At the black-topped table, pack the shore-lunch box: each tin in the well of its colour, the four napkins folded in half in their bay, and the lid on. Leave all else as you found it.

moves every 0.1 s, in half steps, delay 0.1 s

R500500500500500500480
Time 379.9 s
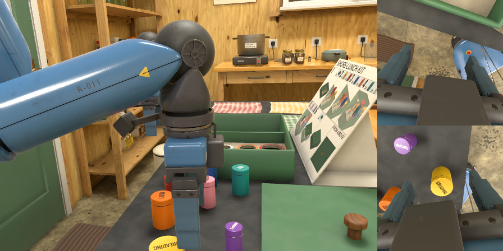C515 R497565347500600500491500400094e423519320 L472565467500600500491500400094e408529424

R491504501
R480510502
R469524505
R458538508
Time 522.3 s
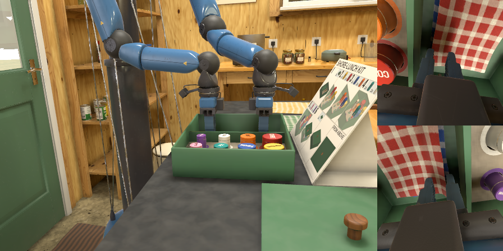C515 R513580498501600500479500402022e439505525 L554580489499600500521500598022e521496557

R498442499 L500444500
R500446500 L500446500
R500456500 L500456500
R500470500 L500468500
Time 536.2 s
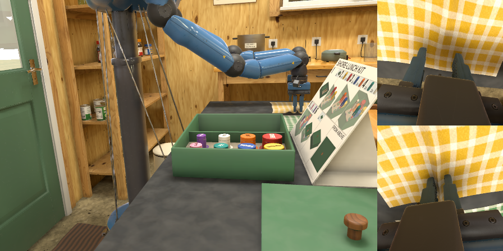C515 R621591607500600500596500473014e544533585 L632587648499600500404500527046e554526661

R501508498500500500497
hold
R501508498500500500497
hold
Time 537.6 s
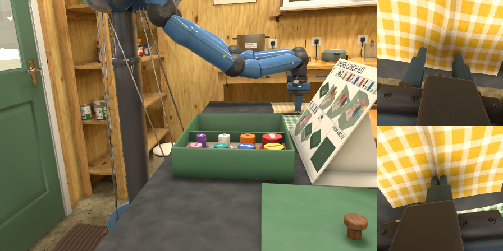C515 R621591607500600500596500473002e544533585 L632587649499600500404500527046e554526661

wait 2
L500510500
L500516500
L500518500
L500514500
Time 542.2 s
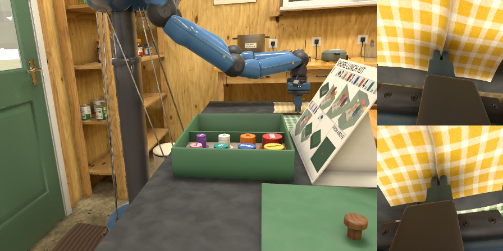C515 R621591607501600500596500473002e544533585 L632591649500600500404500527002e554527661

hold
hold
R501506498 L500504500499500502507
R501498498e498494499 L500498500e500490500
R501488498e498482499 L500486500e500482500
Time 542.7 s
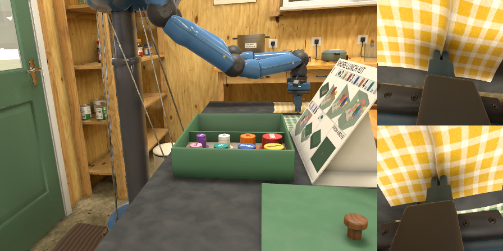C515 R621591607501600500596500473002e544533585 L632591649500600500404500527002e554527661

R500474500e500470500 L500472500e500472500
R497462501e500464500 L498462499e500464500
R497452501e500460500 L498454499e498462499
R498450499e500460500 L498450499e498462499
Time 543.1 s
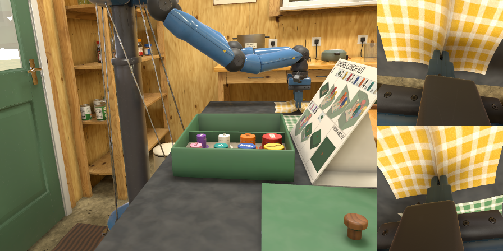C515 R621584607500600500596500473002e544527585 L632584649500600499404500527002e554521661

R500454500e501460498 L498454499e498462499
R500460500e500460500 L500460500e500460500
R500462500e500460500 L500462500e500460500
R498460499e500460500 L500458500e500460500
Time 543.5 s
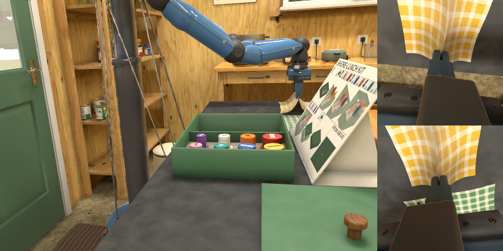C515 R621574607500600500596500473002e544518585 L632575649499600500404500527002e553512661

R498458499e500460500 L500456500e500460500
R498460499e500460500 L500460500e500460500
R500460500e500460500 L500460500e500460500
R500462500e500460500 L500462500e500462500
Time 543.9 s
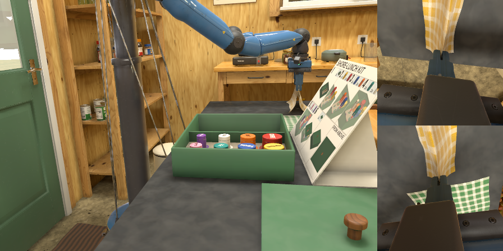C515 R621565607500600500596500473002e544510585 L632565649500600499404500527002e553503661

R500462500e500460500 L500462500e500462500
R500464500e500460500 L498464499e500462500
R500460500e500460500 L498460499e500462500
R498460499e500460500 L500460500e500460500
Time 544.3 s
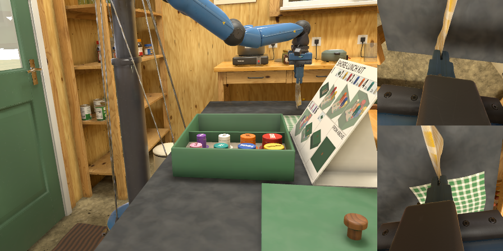C515 R621557607500600500596500473002e544501585 L632557648499600499404500527002e553495661

R498460499e500460500 L500460500e500460500
R500460500e500460500 L500460500e500460500
R500460500e500460500 L500460500e500462500
R500458500e500460500 L500460500e500462500
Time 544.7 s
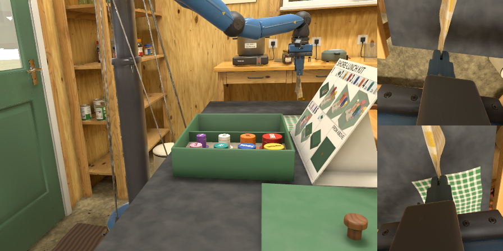C515 R621548607500600500596500473002e544492585 L632548648500600499404500527002e554486661

R500462500e500460500 L497462501e500462500
R498462499e500460500 L497460501e500460500
R497460501e500460500 L500458500e500458500
R499458502e500460500 L500460500e500460500
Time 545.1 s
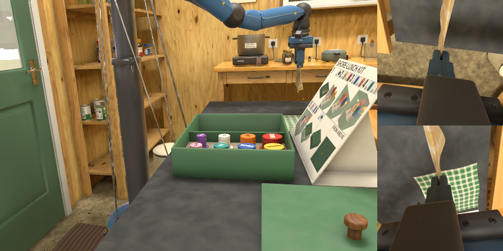C515 R621540607500600500596500473002e544483585 L632540649499600500404500527002e553477661

R500464500e500460500 L500466500e500462500
R500474500e501462498 L500474500e500460500
R500484500e501474498 L500482500e500474500
Re500490500 Le498492499
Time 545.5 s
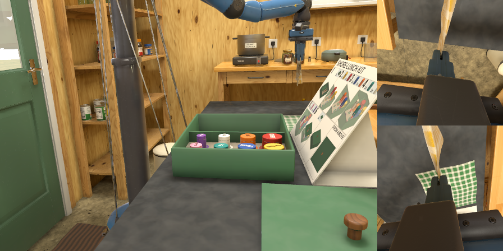C515 R621533607501600500596500473002e544474585 L632533649500600499404500527002e554468661

R498498499
hold
hold
hold
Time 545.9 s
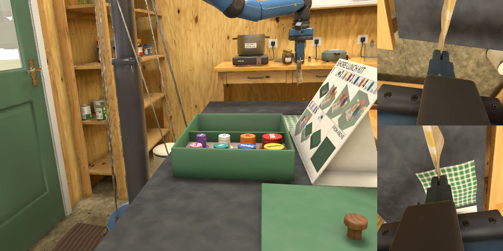C515 R621532607501600500596500473002e544473585 L632532649499600499404500527002e554467661

L498498499
hold
hold
R489500503500502500504 L493500502500502500504
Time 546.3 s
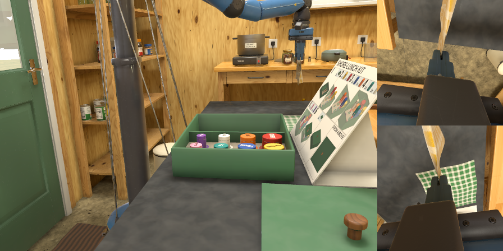C515 R621532607500600500596500473002e544473585 L632532649500600499404500527002e554467661

R474504509500506500500 L483502507500506500500
R453506517500512500500 L467506513500512500500
R432508523500516500500 L453510515500516500500
R422510528500518500500 L447512517500518500500
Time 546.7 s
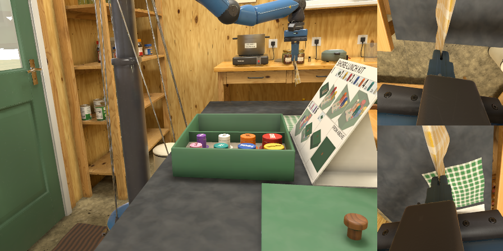C515 R616533609501600500595500468002e539479585 L629533650500600500405500532002e549473662

R420510529500518500500 L446510519500518500500
R420512529499518502500 L446510519500518500500
R421514530501520503500 L447512517500520500500
R421512530502520501500 L447514517501520503500
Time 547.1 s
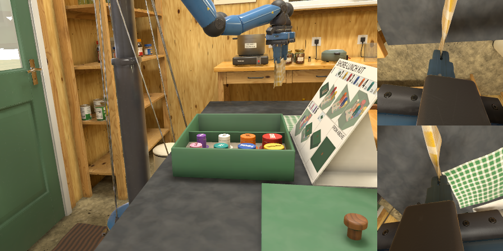C515 R596536616501600500589499454002e525491585 L615536654500600499411501546002e538486664

R421512530500520500500 L447514517501520503500
R421512532499518502500 L445512516500518500500
R421512532499518502500 L445512516500518500500
R423512532500520500500 L445512514500520500500
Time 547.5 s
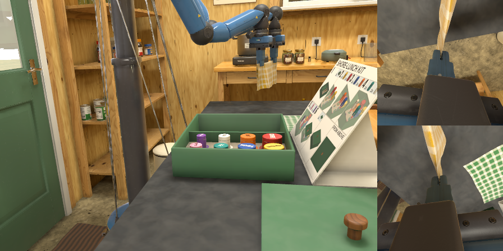C515 R578539623501600500581500441002e512498585 L603539658500600500419500559002e527494667

R423512532500520500500 L445512514500520500500
R422512534501520503500 L443512514499520502500
R425512533501518503500 L443512514499518502500
R432512531500516500500 L448512511500516500500
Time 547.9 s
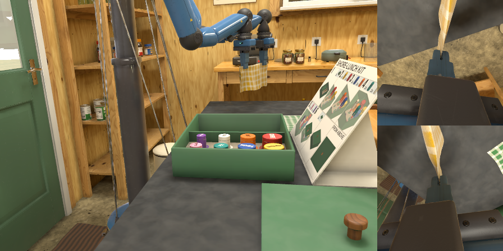C515 R563541630501600500572500430002e501503584 L592541661500600500428500570002e515501669

R442510526500514500500 L457510510500514500500
R459506518500510500500 L470506507500512500500
R476502511500506500500 L482504503
R490502505 L491502501501502503500
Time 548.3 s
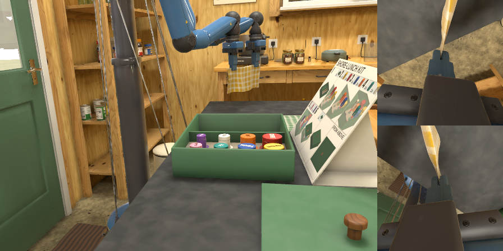C515 R550543636501600500564499423002e494505582 L583543663500600500436500577002e506504670

R498502499501502503500
hold
R500498500500500500500
hold
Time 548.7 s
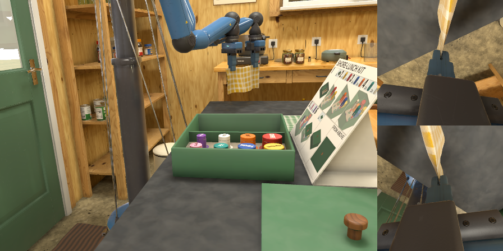C515 R549544636500600500563500422002e493505582 L582544663499600500437499578002e505505670

hold
R500500500 B500499497
B500497490
L501500498 B501494479
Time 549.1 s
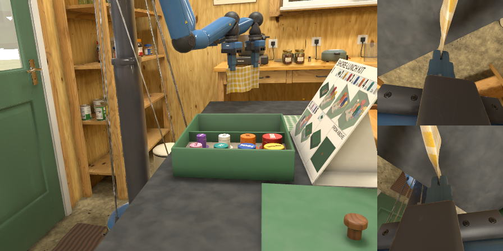C515 R549544636500600500563500422002e493505582 L582544663499600500437499578002e505505670

B502490468
B502487459
B501485450
B501483442
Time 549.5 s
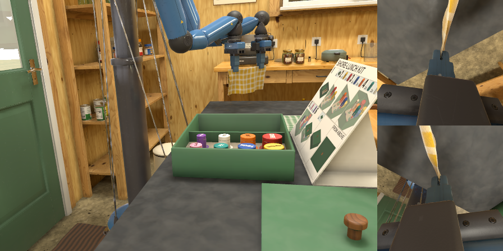C515 R551544621500600500554500416002e490505575 L587544644499600500446499584002e510505661

B502481436
B502479431
B502478427
B502477423
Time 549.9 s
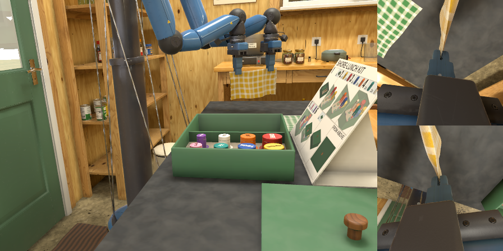C515 R549544593500600500535500407002e481505561 L589544608499600500464499593002e518505641

B502477422
B502477423
B502477425
L497498501498500499500 B502478427
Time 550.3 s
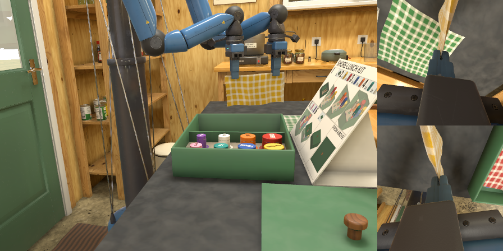C515 R541544560500600500512500401002e467505546 L583544566499600501488499599002e521505616

L499498502 B501480432
B501481438
B502483444
B502486452
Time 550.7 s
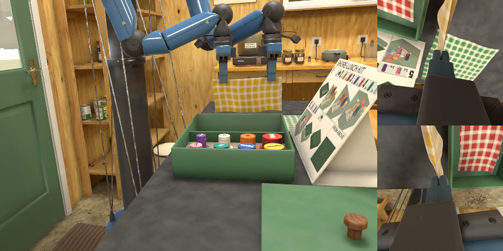C515 R527544536500600500492500400002e451505536 L569544532499600500508500600002e519505593

B501489461
B501492471
B501495482
B501497492
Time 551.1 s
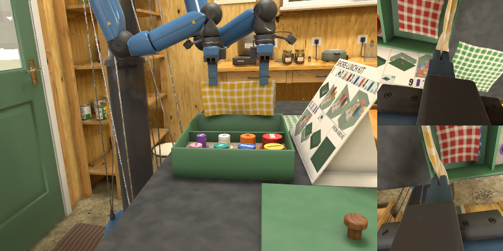C515 R518544524501600500481500402002e441505532 L560544517499600501518499598002e516505580

hold
hold
hold
hold
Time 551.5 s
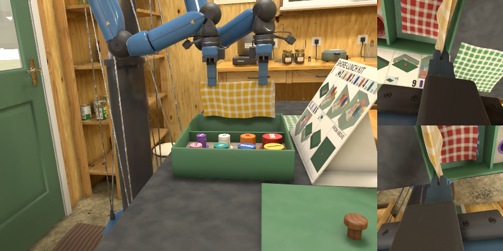C515 R517544523500600500480500402002e440505532 L559544515499600500520500598002e515505578

hold
hold
hold
hold
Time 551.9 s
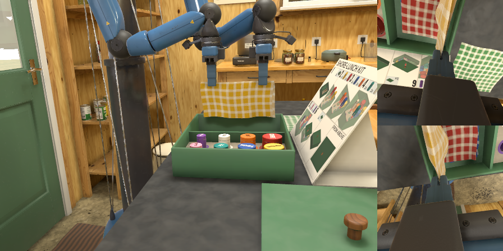C515 R517544523500600500480500402002e440505532 L559544515499600500520500598002e515505578

hold
hold
hold
hold
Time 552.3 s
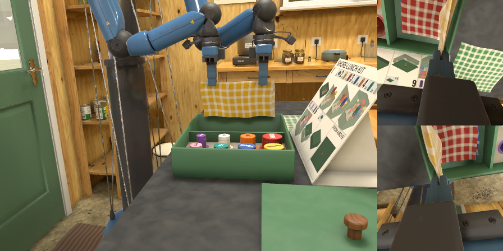C515 R517544523500600500480500402002e440505532 L559544515499600500520500598002e515505578

hold
hold
hold
hold
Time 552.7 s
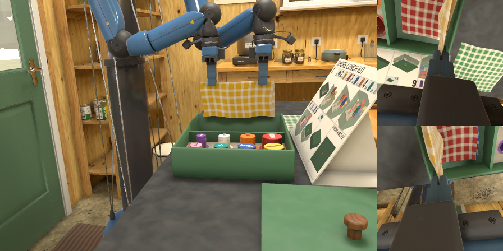C515 R517544523500600500480500402002e440505532 L559544515499600500520500598002e515505578

hold
hold
hold
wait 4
R501510503 L501510503
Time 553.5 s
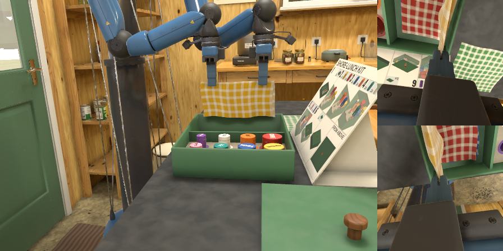C515 R517544523500600500480500402002e440505532 L559544515499600500520500598002e515505578

R503522505 L501522504
R501534509 L502534507
R503542511 L505542510
R504544514 L504544514
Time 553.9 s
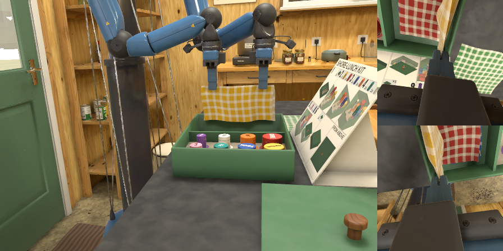C515 R517548524500600500480500402002e439505532 L559548515499600500520500598002e515505579

R504544514 L502544513
R502540507 L500540506
R499536496 L499536497
R495532482 L497532484
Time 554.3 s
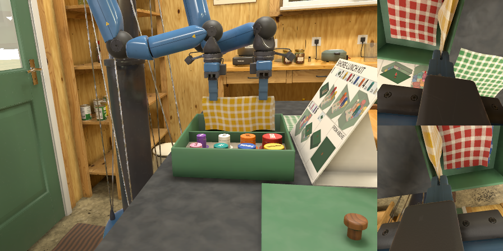C515 R518558526500600500480500402002e439506533 L560558518499600500520500598002e513506582

R493528470 L493530468
R493528462 L492526460
R492528458 L492526458
R490526459 L492526460
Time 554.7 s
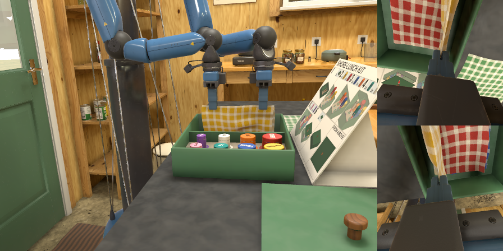C515 R517565520500600500480500402002e438506532 L559565512499600501520500598002e515505578

R492526460 L492526460
R491528462 L491526462
R492528464 L493528462
R492530464 L492532464
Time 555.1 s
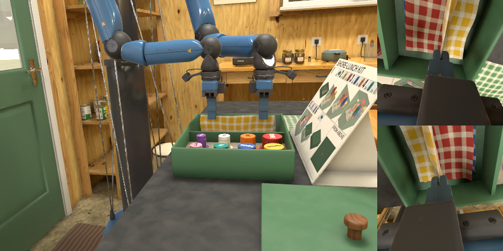C515 R515571511500600500480500402002e437506529 L557571503499600501520500598002e517502571

R492534464 L492532464
R492536464 L492534464
R494534465 L494534465
R495530469 L495530469
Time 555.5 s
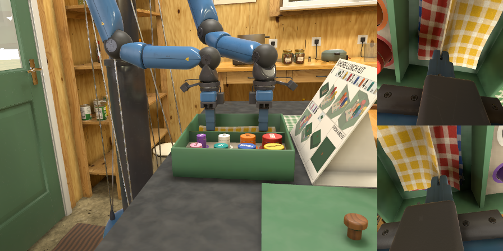C515 R514578504500600500480500402002e438505527 L555578496499600501520500598002e520498563

R493526475 L494524473
R495518482 L495516482
R497508489 L497510491
R499502496 L499504496500502500500
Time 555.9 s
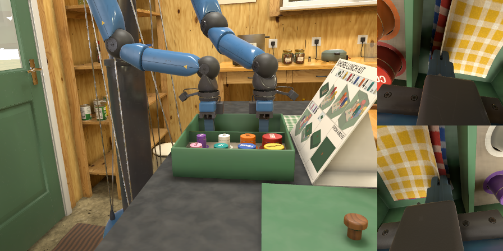C515 R512585497500600500480500402002e440505525 L554584489499600501520500598002e523492554

R500500500
hold
R500500500500502500500 L499500502
hold
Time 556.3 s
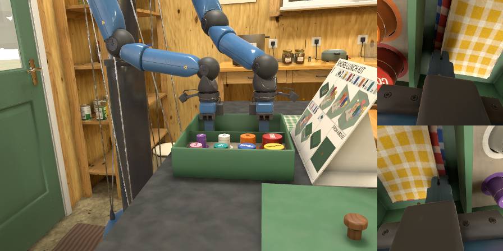C515 R512585497500600500480500402002e440505525 L554585488499600501520500598002e523491553

hold
R499498502500500500520 L500498500500500500520
hold
R500500500
hold
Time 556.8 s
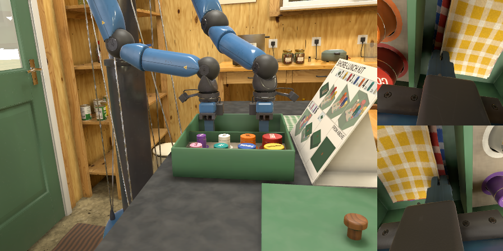C515 R512585497500600500479500402002e440505525 L554585488499600501520500598003e523492553

hold
hold
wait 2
R497492501 L500492500
R497480501 L500482500
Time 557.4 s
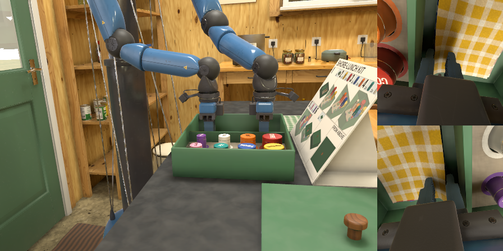C515 R512585497500600500479500402022e441505525 L554585488499600501520500598022e523492553

R500466500 L500466500
R500452500 L499452502
R500446500 L499446502
R500446500 L500444500
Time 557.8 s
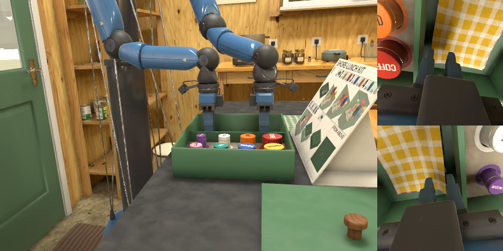C515 R512576497501600500479500402022e439505525 L554576488499600500521500598022e521494556

R500450500 L500448500
R500456500 L500458500
R500470500 L500472500
R500482500 L500482500
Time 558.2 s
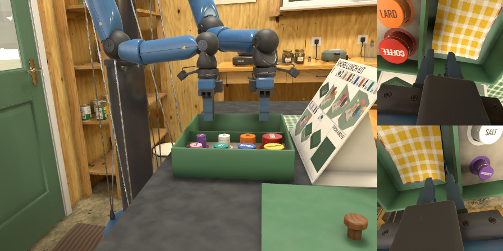C515 R512566497501600500479500402022e437506526 L554566488499600500521500598022e520496559

R500492500 L500492500
hold
L500498500
hold
B500500501
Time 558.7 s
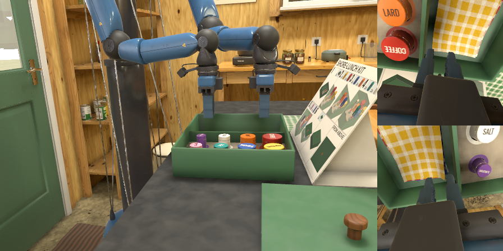C515 R512565497500600500479500402022e437506526 L554564488499600501521500598022e520496559

B500501506
B500501517
L500500500 B500502529
B499502541
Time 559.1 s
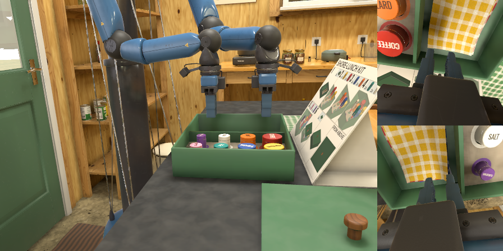C515 R515565499501600500483500402022e439506526 L557564492499600501517499599022e521496561

R501498503 B499503551
B499503559
B499504565
B499504571
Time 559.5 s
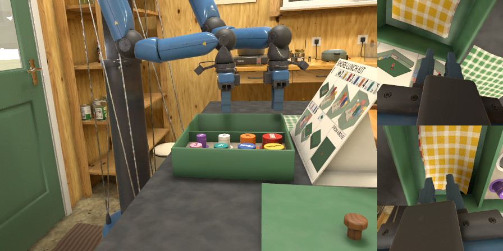C515 R529564513500600500499500400022e449506527 L572564513499600500501500600022e524496574

B499504574
B499504575
B498504575
B499504571
